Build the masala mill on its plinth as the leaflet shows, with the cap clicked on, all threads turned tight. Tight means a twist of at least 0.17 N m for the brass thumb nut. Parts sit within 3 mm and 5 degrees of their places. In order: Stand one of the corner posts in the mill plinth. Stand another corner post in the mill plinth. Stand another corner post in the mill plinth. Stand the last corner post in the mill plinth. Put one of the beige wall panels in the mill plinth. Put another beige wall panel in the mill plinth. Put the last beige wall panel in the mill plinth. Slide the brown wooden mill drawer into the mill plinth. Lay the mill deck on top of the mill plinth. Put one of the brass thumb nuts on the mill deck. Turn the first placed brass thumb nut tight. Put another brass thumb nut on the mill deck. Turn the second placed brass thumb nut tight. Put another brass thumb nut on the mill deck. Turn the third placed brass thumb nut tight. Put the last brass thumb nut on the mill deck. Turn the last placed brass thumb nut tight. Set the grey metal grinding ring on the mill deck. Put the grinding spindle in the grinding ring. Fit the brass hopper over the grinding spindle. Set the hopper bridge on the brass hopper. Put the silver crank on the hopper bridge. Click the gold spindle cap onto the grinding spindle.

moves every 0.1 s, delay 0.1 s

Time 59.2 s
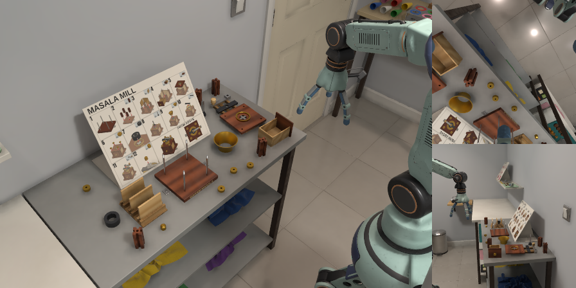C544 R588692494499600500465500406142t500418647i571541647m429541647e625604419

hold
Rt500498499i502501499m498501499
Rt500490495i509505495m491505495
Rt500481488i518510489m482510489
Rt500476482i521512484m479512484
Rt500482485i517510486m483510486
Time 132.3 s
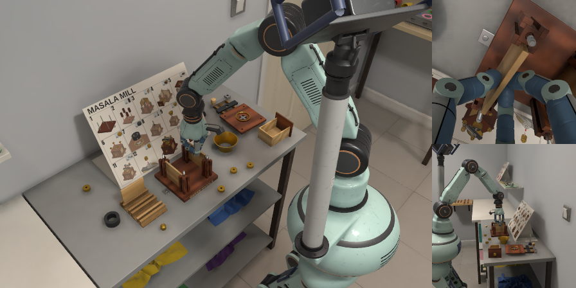C544 R487741492503600506428507431004t500488647i507506646m493506646e541614468

R500511500
R500505500
hold
R500501499
hold
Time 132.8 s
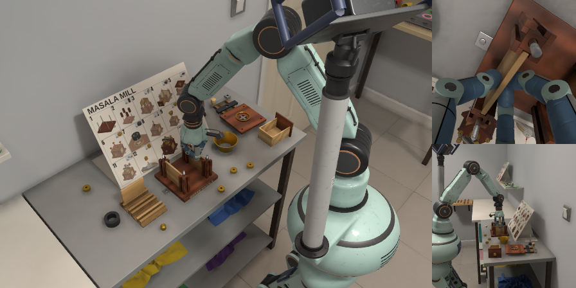C544 R486743492503600506428506431004t500489647i507506646m493506646e539616469

R500501500t500505498i496496498m503496498
Rt500502499i499499499m501499499
Rt500499500i501501500m499501500
Rt500497500i503502500m497502500
Rt500495500i505502500m495502500
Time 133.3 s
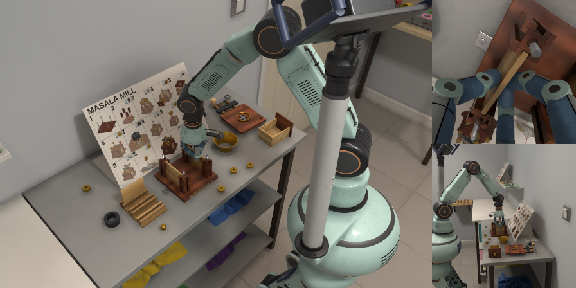C544 R487744492503600506428506431006t500487647i507507646m493507646e539616469

Rt500493499i509503500m491503500
Rm493502501
Rt500498500i505501501
hold
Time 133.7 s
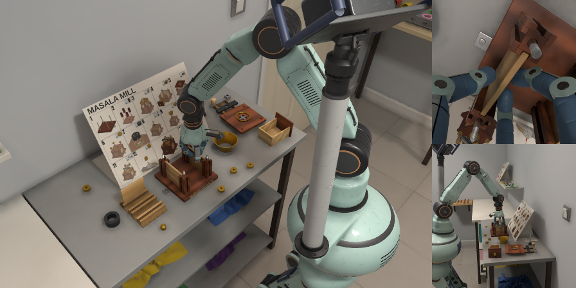C544 R487744492503600506428506431021t500480647i515510646m485510646e539616469

Rt500501500
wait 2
R499486499500498500500t500492500i507504500m492504500
R496472496500494500500
R485467488499482499500
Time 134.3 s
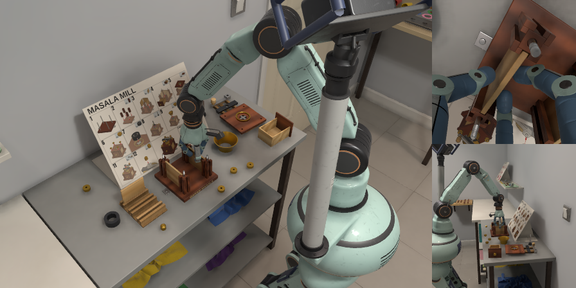C544 R486740491503600506429506429028t500477647i519511647m481511647e542613467

R472470480498470498500m497501500
R462479474497464498500
R458488472497463499500
R456494471498463500500
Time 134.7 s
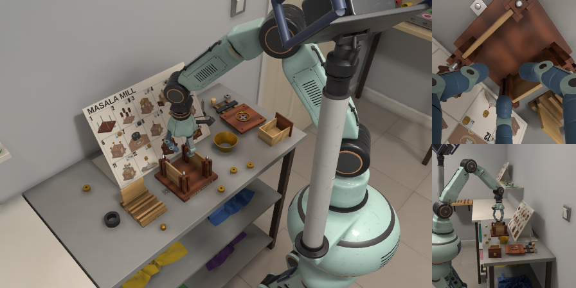C544 R473728482503600504467505406038t500473647i523513647m477513647e538614462

R456498470498464500500
R456501470498464500500
R456504471498463500500
R456508471498463500500
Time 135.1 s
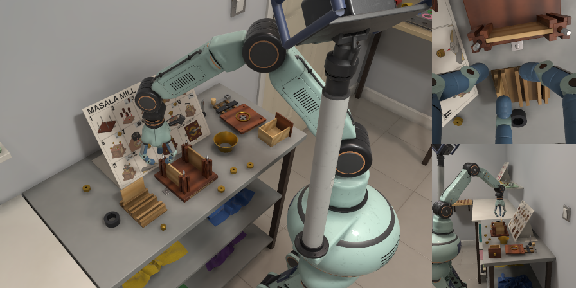C544 R454728469501600503523502403038t500473647i523514647m477513647e527623458

R460513473498465500500
R470519480498470501500
R482523488499478501500
R492515495499488501500
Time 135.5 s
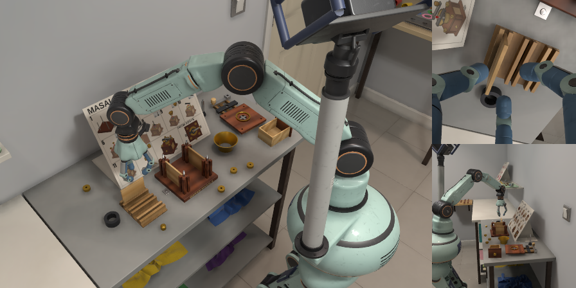C544 R439734458501600500565500424038t500473647i523514647m476513647e516635454

R498505499
hold
hold
R500508499t500501500i499499500m501500500
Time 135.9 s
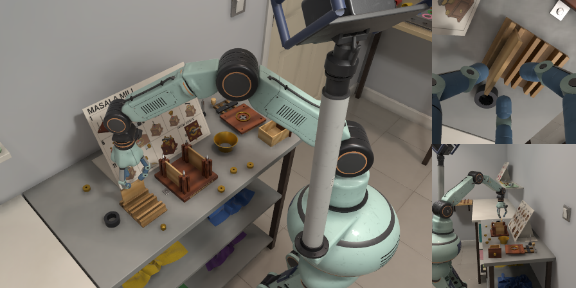C544 R438737458500600500570500429038t500473647i523514647m476513647e516636454

R500516498500501501500t500505498i494497498m505497498
R499520498t500501500i499500500m501500500
R499518500t500503499i496498498m504498499
R500512500t500499501i501501501m499501501
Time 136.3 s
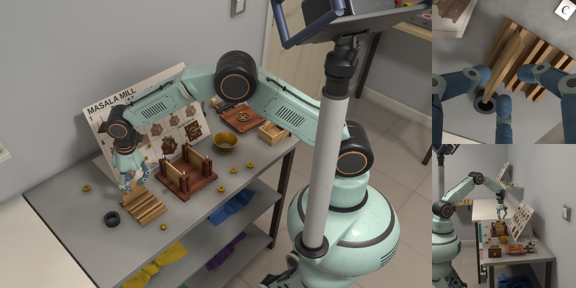C544 R437743457500600500570500428032t500476646i521512646m479512646e514639454

hold
Ri502501501
Rt500505500i496497500m504498500
hold
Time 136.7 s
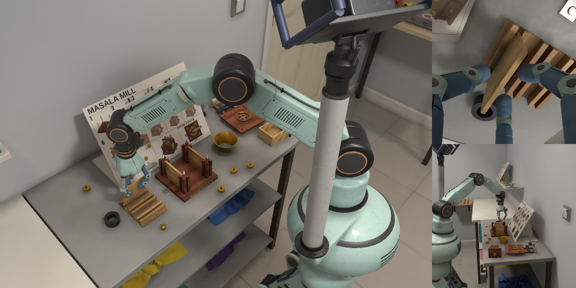C544 R437745457500600500570500428032t500476647i521512647m479512646e513640454

Rt500505500
R500501500t500505500i496498500m504498500
Rt500505500i496498500m504498500
Rt500505500i496498500m504498500
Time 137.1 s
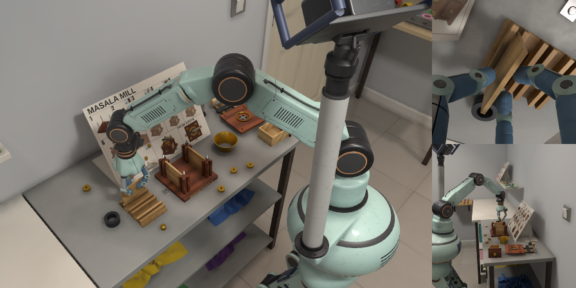C544 R437746457499600500570500428019t500483647i516509647m484510646e513640454

Rt500505500i496497500m504497500
Rt500505500i496497500m504497500
Rt500505500i496497500m504497500
Rt500500499i499500500m504497500
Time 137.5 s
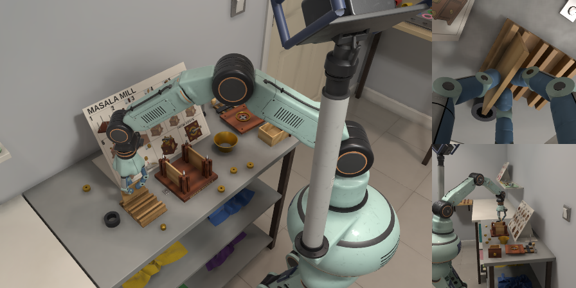C544 R437746457499600500570500428011t500488647i512507647m488507647e513640454

Rt500499499m505497499
Rm505496499
Rt500503499i497498499m502498499
Rt500507497i493496496m504497497
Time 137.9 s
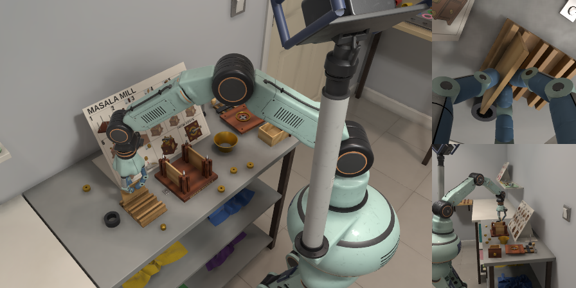C544 R437746457500600500570500428009t500486647i511507647m492506647e513640454

Rt500508497i492495496m505496496
Ri495496497
Ri498496498m503495497
hold
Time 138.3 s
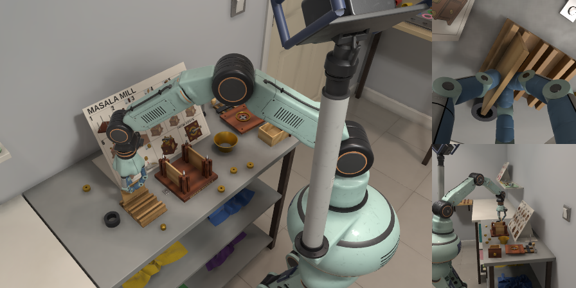C544 R437746457499600500570500428004t500488646i507506645m493506646e513640454

hold
R500486500
R500471500
R501458500501500500500
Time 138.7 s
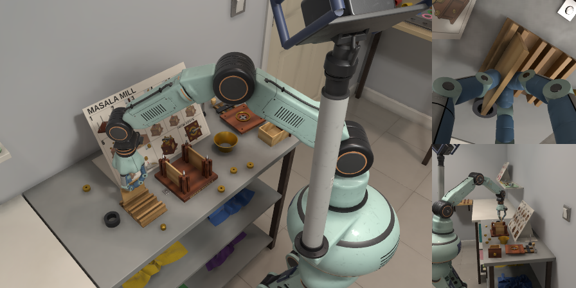C544 R437739457499600500570500428004t500488647i507506645m493506645e515637454

R501452500501500500500i496496498m505496497
R500449500501500501500
R501449501
R508452507
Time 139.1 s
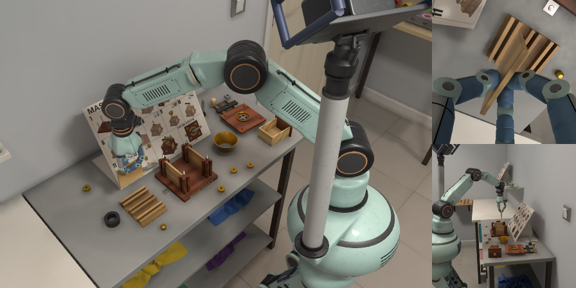C544 R438718457498600501570502428004t500488647i507506645m493506645e522628453

R515459515501500500500
R524475526501500501500
R532491534
R536498538501499500500
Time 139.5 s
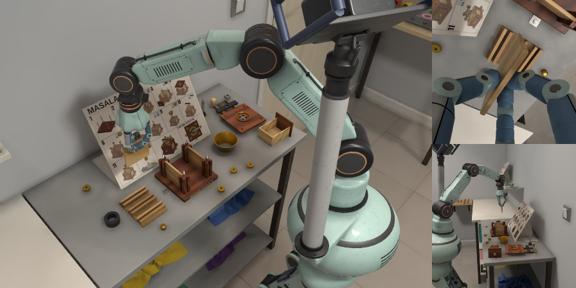C544 R447706468497600502570504428004t500488647i507506645m493506645e532618457

R536500539
R536500538501500501500
R535503536
R530514532501500500500
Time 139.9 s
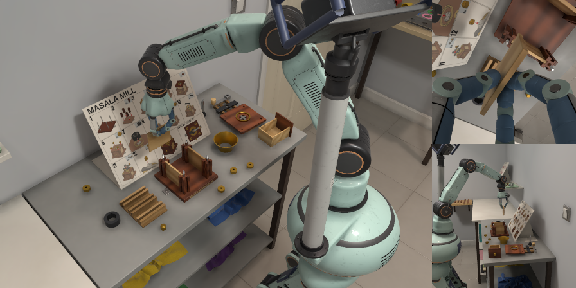C544 R463707485495600503570506429004t500488647i507506645m493506645e544610462

R523526525501500500500
R513532514501500500500
R504530505
R500518500501500500500
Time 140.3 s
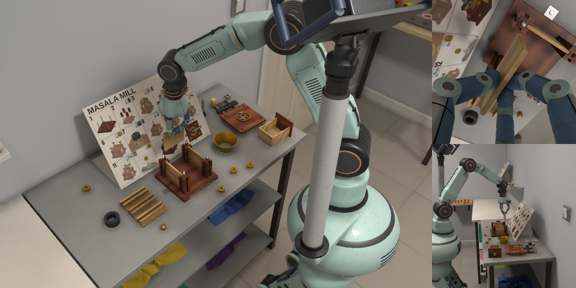C544 R469719492495600504570506429004t500488647i507506645m493506645e544612466

hold
hold
hold
R500503500501500500500
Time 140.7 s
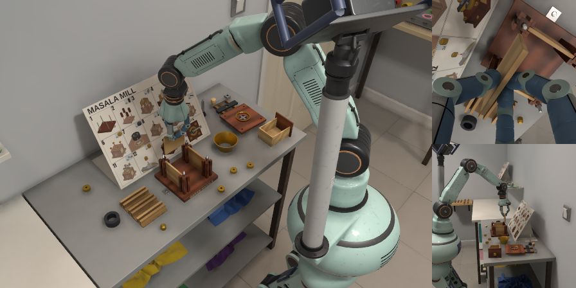C544 R470720491495600505570507429004t500488647i507506645m493506645e543612466

R500506500
R500507500501500499500
R500507500502500499500
R500507500
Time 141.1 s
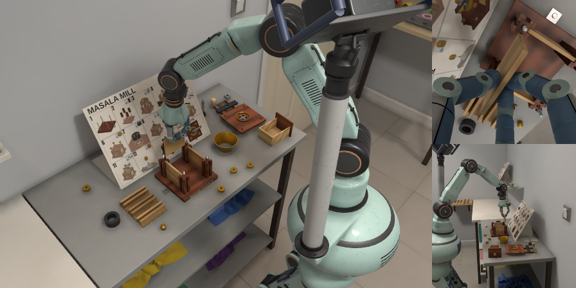C544 R470723492496600507570508429004t500488647i507506645m493506645e542613466

R500507500m503495497
R500507500
R500506500
R500504500m504496498
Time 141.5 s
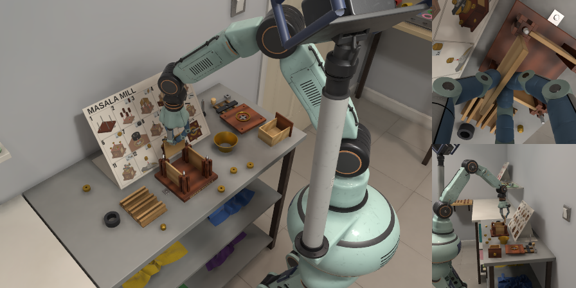C544 R470726492496600507570508429004t500488647i507506645m493505645e540614466

hold
hold
hold
R500507500
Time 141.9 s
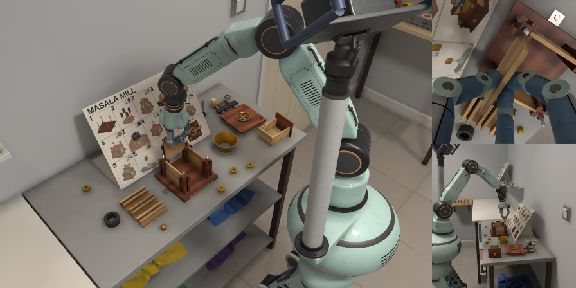C544 R470727492496600507570508429004t500488647i507506645m493506646e540614466

R500515499
R500521499
R500524500
R500525500
